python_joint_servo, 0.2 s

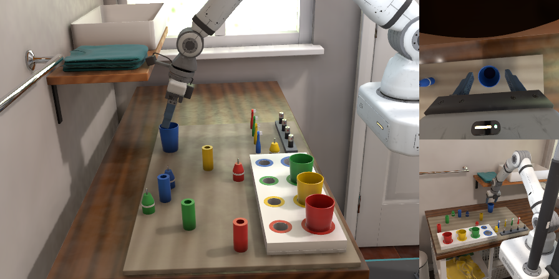R joints 0 46 92 0 22 0, 727 -4 110, 35 0 -94, -1 -100 0, 72. Torso joints 564. Base. Camera 606 1225 570, 0 -92 -40, -100 1 -4
arm.servo_j([0.005, 0.797, 1.603, -0.007, 0.389, 0.006])
arm.gripper.move(0.072)
torso.move(0.564)
base.move(0.000, 0.000, 0.000)

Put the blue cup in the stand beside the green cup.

arm.servo_j([0.004, 0.826, 1.605, -0.008, 0.357, 0.008])
